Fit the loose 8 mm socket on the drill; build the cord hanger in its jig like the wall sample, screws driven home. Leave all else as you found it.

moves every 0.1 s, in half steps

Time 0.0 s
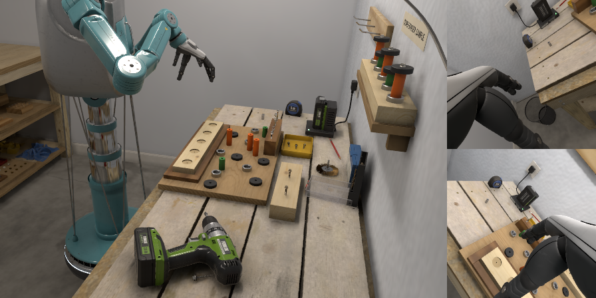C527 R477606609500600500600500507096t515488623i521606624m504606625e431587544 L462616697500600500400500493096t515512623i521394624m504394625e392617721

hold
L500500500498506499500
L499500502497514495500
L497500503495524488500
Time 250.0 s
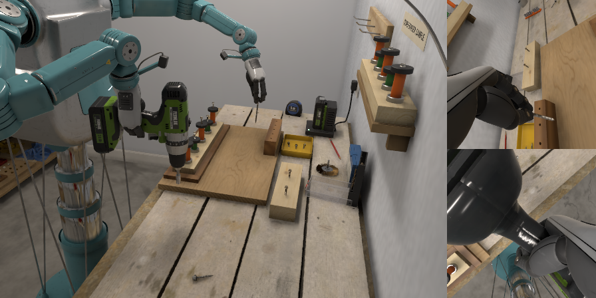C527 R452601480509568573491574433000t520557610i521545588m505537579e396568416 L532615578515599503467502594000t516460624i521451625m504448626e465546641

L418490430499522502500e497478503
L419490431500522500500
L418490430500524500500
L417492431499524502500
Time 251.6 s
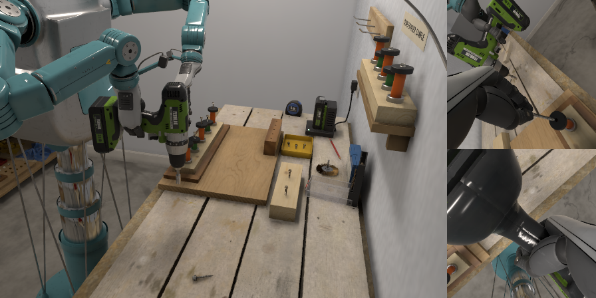C527 R452601480509568573491574433000t520557610i521545588m505537579e396568416 L475608528513599495522502597000t516460624i521451625m504448626e474536621

L493500496
hold
hold
L500508503498500496500e500494500
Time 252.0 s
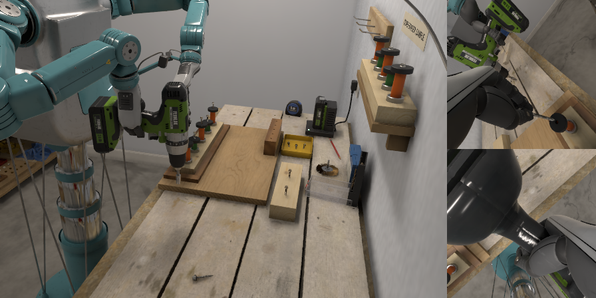C527 R452601480509568573491574433000t520557610i521545588m505537579e396568416 L474608527513599494524503597000t516460624i521451625m504448626e474536621

L500514503498500493500
L499514502498500493500
L499510502
L497512503
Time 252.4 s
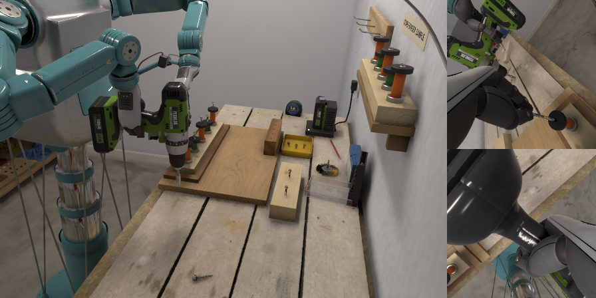C527 R452601480509568573491574433000t520557610i521545588m505537579e396569416 L475611528517598493524503597000t516460624i521451625m504448626e474536620

L499512502
L499512502
L499512502
L499508502
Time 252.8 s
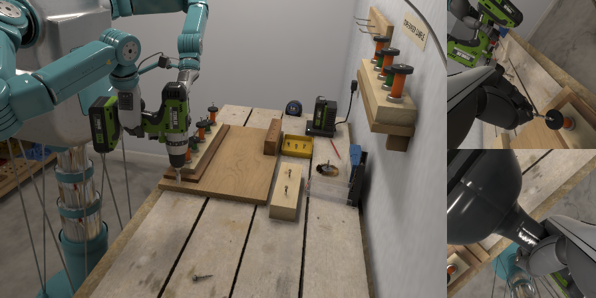C527 R452601480509568573491574433000t520557610i521545588m505537579e396569416 L475614528517598493524503597000t516460624i521451625m504448626e474538620

hold
hold
L499520502
L499540502
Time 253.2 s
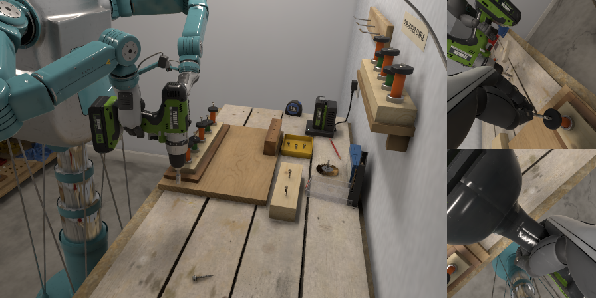C527 R451601480509568573491574433000t520557610i521545588m505537579e396569416 L474617528517598493524503597000t516460624i521451625m504448626e474539620

L499548502
L499546502
L499548502
L499546502
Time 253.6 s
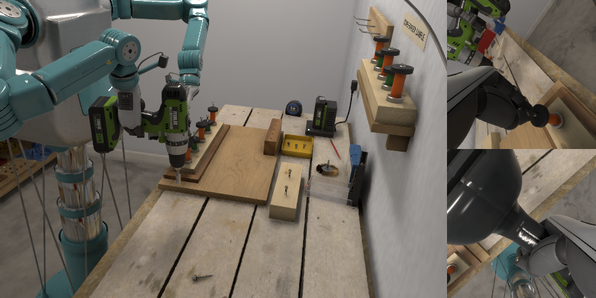C527 R452601480509568573491574433000t520557610i521545588m505537579e397569416 L475627528517598493524503597000t516460624i521451625m504448626e475546618

L499532502
L499516502
hold
L500502500
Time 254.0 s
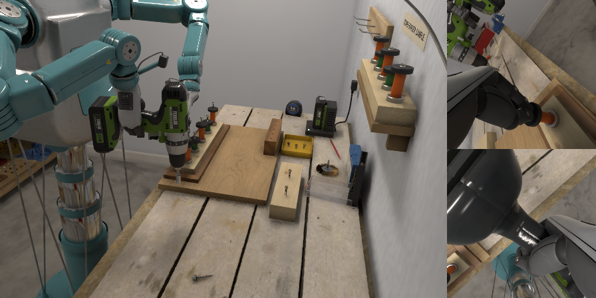C527 R452601480509568573491574433000t520557610i521545588m505537579e397569416 L474630528517598493524503597000t516460624i521451625m504448625e475549618

hold
hold
hold
Lt499500500i500498501m500499500
Lt499506500i500491501m500492500
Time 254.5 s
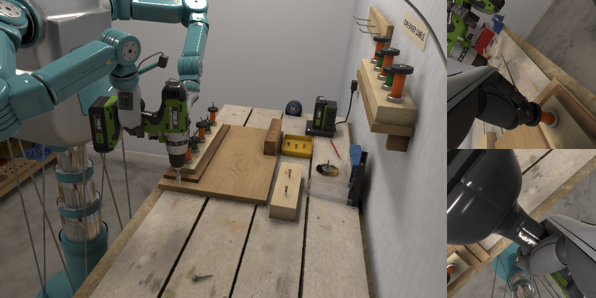C527 R452601480509568573491574433000t520557610i521545588m505537579e396569416 L475630528517598493524503597000t516460624i521451625m504448625e475550618

Lt499513501i501480502m500485500
Lt499514500i501479501m500484500
Lt500512500i500484499
Lt500506500i499494499
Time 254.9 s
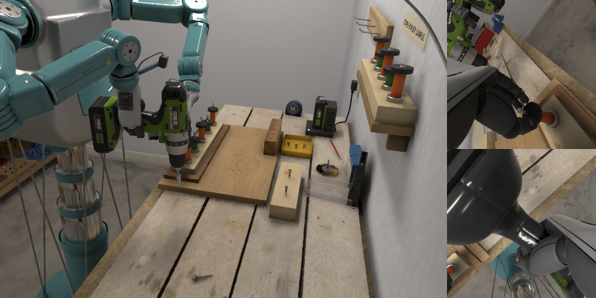C527 R452601480509568573491574433000t520557610i521545588m505537579e396569416 L475631528517598493524503597030t515475624i521430626m504431625e475550618

Lt500502500i499499499
Li500501500
L499492502e501486496
L499482502i500501500e501480496
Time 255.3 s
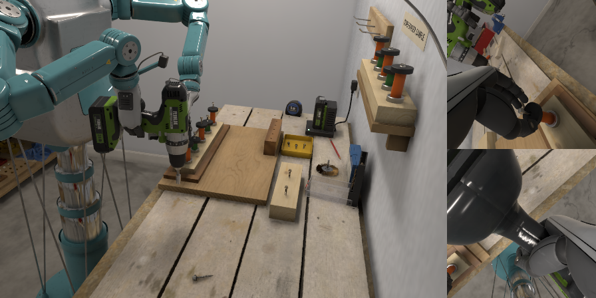C527 R452601480509568573491574433000t520557610i521545588m505537579e396568416 L475630528517598493524503597031t515476624i521430625m504431625e475549617

L497466500e500474503
L497452500
L499446502
L499456502
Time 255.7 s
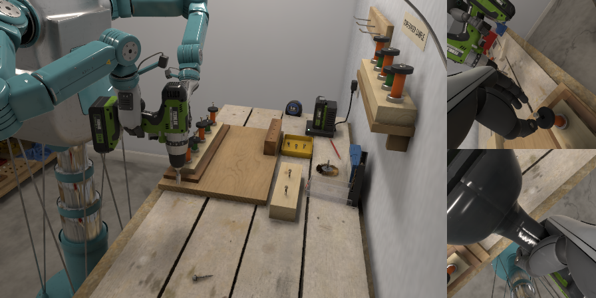C527 R452601480509568573491574433000t520557610i521545588m505537579e396568416 L475621528517598493524503597031t515476624i521430625m504431625e475542619

L499474502
hold
hold
hold
R498488499 L499490502t500505500i500494500m500494500
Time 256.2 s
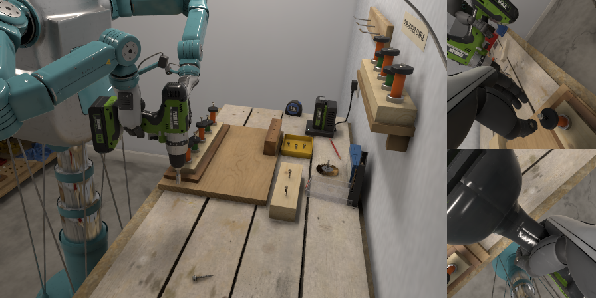C527 R452601480509568573491574433000t520557610i521545588m505537579e396568416 L475618528517598493524503597031t515476624i521430625m504431625e475540619

R498484499 L497478497499496504500t500511500i500489500m500489500
R500482497 L493468484496484515500t500516500i500484500m500484500
R501482498 L488464467494472526500t500518500i500483500m500483500
R503480497 L483464452494460539500t500518500i500483500m500482500
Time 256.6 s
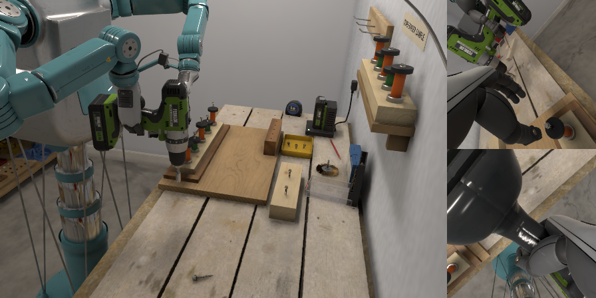C527 R452599480509568573491574433000t520557610i521545588m505537579e397568416 L473613525511599492516506599056t515489625i521417626m504417626e475539619

R507478495 L479464441491452549500t500518499i500484500m500482500
R509474495 L478464438488446555500t501515498i500487499m500485499e506512474
R509472495 L481462438489444558500i500492498e505512475
R512472495 L484458440489446561500m500496500e504514473
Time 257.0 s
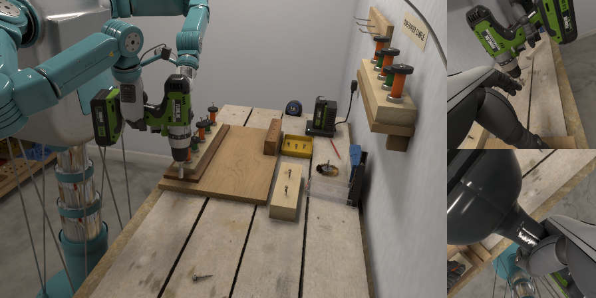C527 R454596479509568573491574433000t520557610i521545588m505537579e399566417 L468604511475595482472511595096t515511623i521396625m504395625e476541613

R516474493495502496500 L489456444489446564500t500502500
R522474489e517486501 L494456448489448566500
R529472487496504499500e517472498 L499454450489448566500
R527474489e518474500 L501458454492450566500
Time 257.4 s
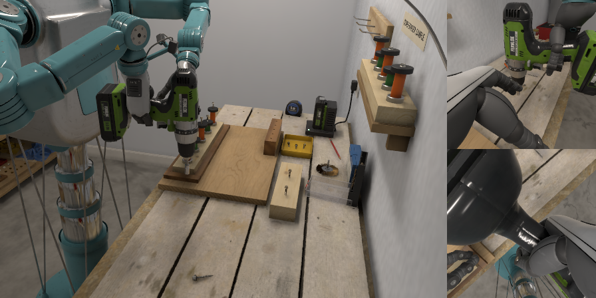C527 R458592477510567573490574433000t520557610i521545588m505537579e402564417 L465594499445573460437494577096t515513623i521398626m504394625e476545609

R527474489e519482502 L505458460492452566500
R529474487495502496500e517484504 L514460465492454569500
R531476487495504496500e517472501 L518462468492454569500
R530476489494504498500e519474502 L522466474494456570500
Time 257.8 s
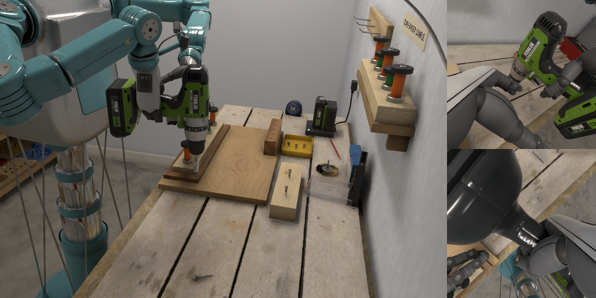C527 R464589475511567574488574434000t520557610i521545588m505537579e406560418 L467586490434544439425466557096t515513623i521399626m504394625e477548606

R529476487494504498500e519484505 L523470478494456570500
R527476489e516486506 L528474482494458573500
R525478489495502496500e513482503 L530478486494460573500
R520480491495502496500e512478502 L533484491494462573500
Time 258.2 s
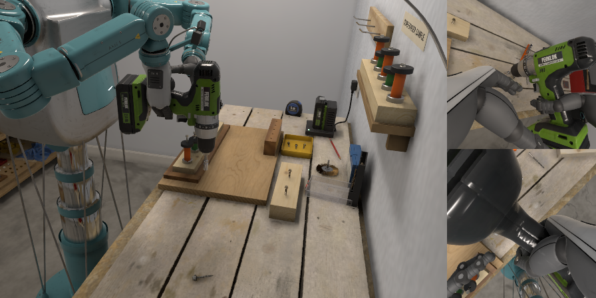C527 R471585472512567573486574435000t520557610i521545588m505537579e410557419 L474578484445504417441427535096t515513623i521399626m504394626e476551605

R519482492e509482502 L535492495497462573500
R519482492494502498500e512484505 L537496496497464573500
R516482493494502498500e512488505 L534500500498468568500
R511486493e506494502 L529506503497472560500
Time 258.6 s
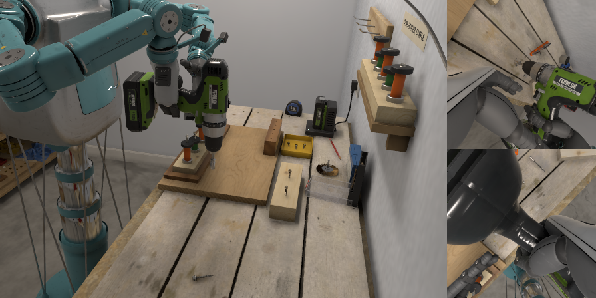C527 R475584471512567573485574435000t520557610i521545588m505537579e412555420 L481576483469482407474407527096t515513623i521399626m504394626e476554605

R508486496495502496500e506492502 L522506505497478547500
R507486495e506492502 L515506504499486533500
R505486497494502498500e506492502 L507504504499490520500
Re506490502 L503500503500496510500
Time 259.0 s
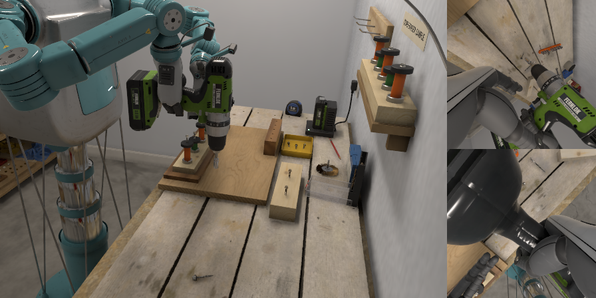C527 R477582470513567573484575435000t520557610i521545588m505537579e413554421 L487577483491474404501403526096t515513623i521399626m504394626e476556606

hold
L499500502500500500500
hold
hold
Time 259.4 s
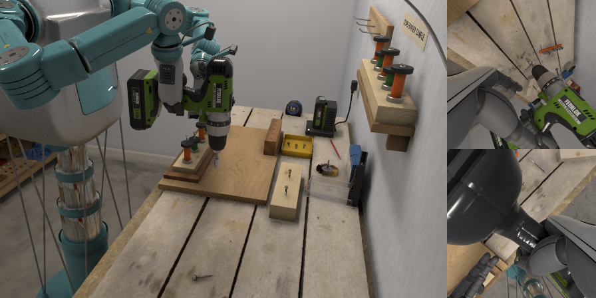C527 R477582470513567573484574435000t520557610i521545588m505537579e413554421 L487577483491474404502403526096t515513623i521399626m504394626e476556606

hold
hold
R497490497 L496498502
hold
L497498503
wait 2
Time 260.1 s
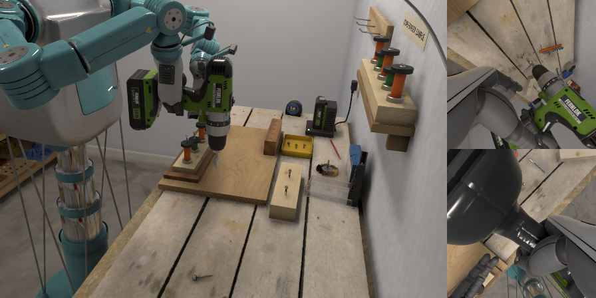C527 R477582470513567573484574435000t520557610i521545588m505537579e413554421 L487577483491474404502403526096t515513623i521399626m504394626e476556606

hold
B498502501
B492509504
B483518508
B474528512
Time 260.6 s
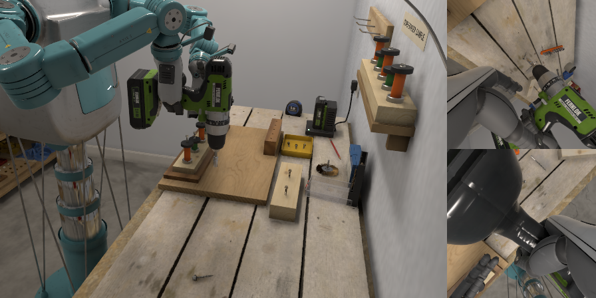C527 R477583473513566574484575435000t520557610i521545588m505537579e412554426 L486577486492474404502403525096t515512623i521399626m504394626e473556611

B467535515
B461541518
B458544520
B456545520
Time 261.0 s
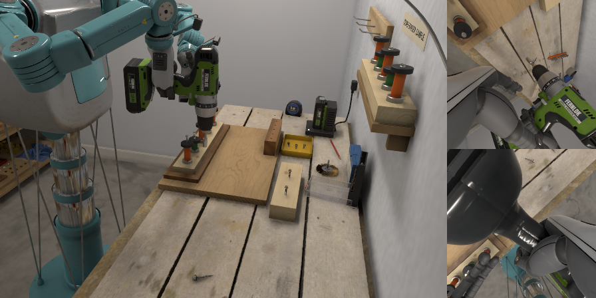C527 R467582501509567574488575434000t520557610i521545588m505537579e407554448 L476577515498474403501403526096t515512623i521399626m504394626e457556637

B457544519
B460541518
B466536517
B472530514
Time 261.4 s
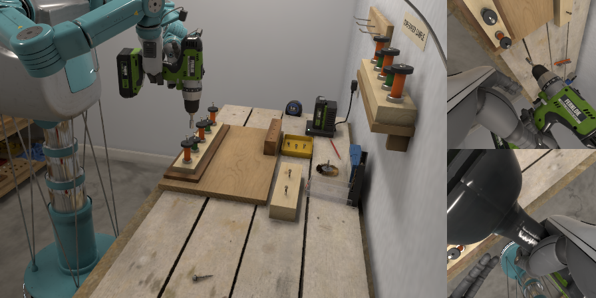C527 R456582529505567574492574434000t520557610i521545588m505537579e399554471 L464577543503474404499403526096t515512623i521399626m504394626e439556663

B480522510
B488513505
hold
hold
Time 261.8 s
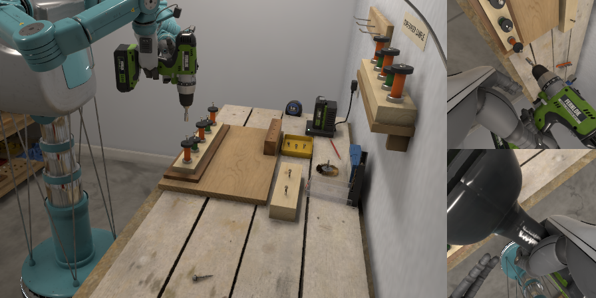C527 R452582538503567574493574433000t520557610i521545588m505537579e396554480 L460577552505474404498403526096t515512623i521399626m504394626e432556672

hold
hold
hold
hold
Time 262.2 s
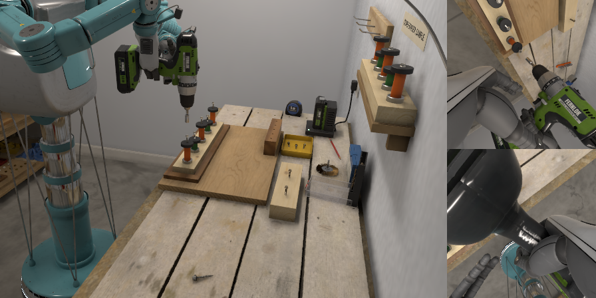C527 R453582537503567574493574434000t520557610i521545588m505537579e396554479 L460577551505474404499403526096t515512623i521399626m504394626e432556671

hold
hold
hold
hold
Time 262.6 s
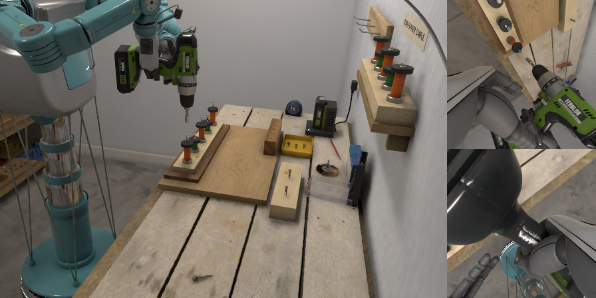C527 R453582537503567574493574434000t520557610i521545588m505537579e396554479 L460577551505474404499403526096t515512623i521399626m504394626e432556671

hold
Li499496498m500510501
Li497496498m500536491
Li495496498m501555469
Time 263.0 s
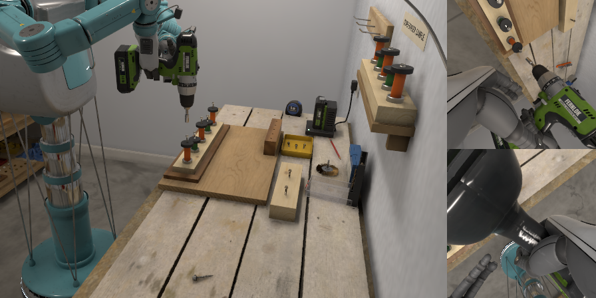C527 R453582537503567574493574434000t520557610i521545588m505537579e396554479 L460577551505474404499403526088t515513623i519399625m504420622e432556671

Lm502548455
Lm501525464
hold
hold
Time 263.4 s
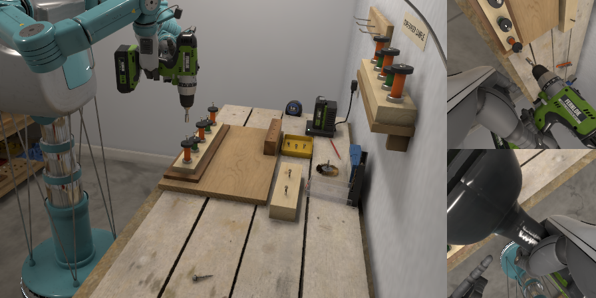C527 R453582537503567574493574434000t520557610i521545588m505537579e396554479 L460577551505474404499403526070t515513623i516399625m506456580e432556671

Lm501501494
R498494499 L498500499
R497500500 L498504493m500500496
R496508499493500496500 L497512485
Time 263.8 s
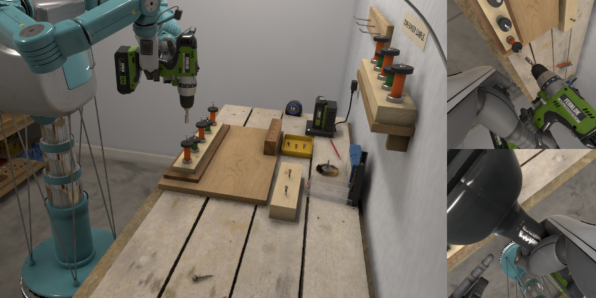C527 R452583537503567574493574433000t520557610i521545588m505537579e396554479 L460578550505474404499403526070t515513623i516399625m506457574e432556671

R496514499 L499520473
R494518501493500496500 L502522460
R496514502 L502520447
R497506500494500495500 L501516442
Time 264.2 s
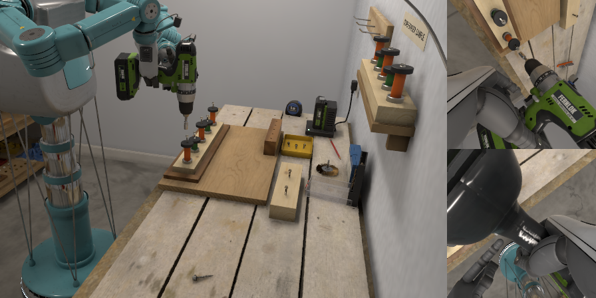C527 R452588538503568573493573432000t520557610i521545588m505537579e395556479 L461582541504474404499403526070t515513623i516399625m506457574e433560662

L500508446
L500502456
L500498469
L500498482
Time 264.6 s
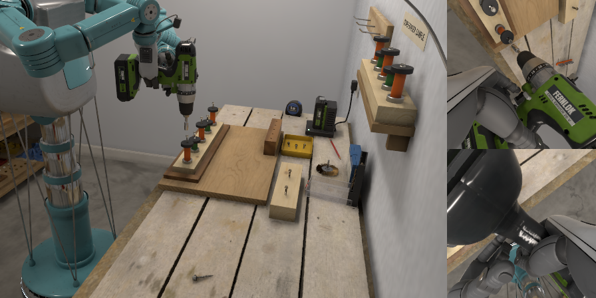C527 R452589538503568573494573432000t520557610i521545588m505537579e395557479 L461583532505474404499403526070t515513623i516399625m506457574e433561652

hold
hold
hold
R500496497 L500504503
R503500497495498496500 L500508503
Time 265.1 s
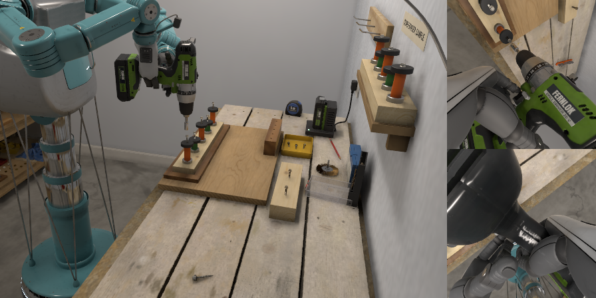C527 R452589538503568573494573432000t520557610i521545588m505537579e395557479 L461583532505474404499403526070t515513623i516399625m506457574e432561651

R503504497 L500512503
R501504498 L499512502
R498504499
R496502499 L497502500
